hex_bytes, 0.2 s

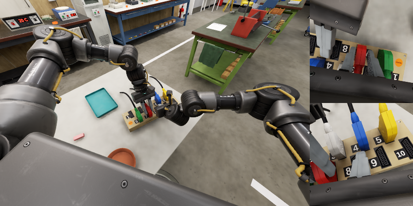R 29 516 388, -30 65 70, 92 1 39, 0. L -34 494 342, 26 87 -42, -86 0 -51, 27. Base. Head 17 52. Camera 574, 0 78 62, 100 0 0

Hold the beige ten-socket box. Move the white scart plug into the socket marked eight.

8618017A2800800800FFF85D80475B7FF80A7FEC0A800800800800800
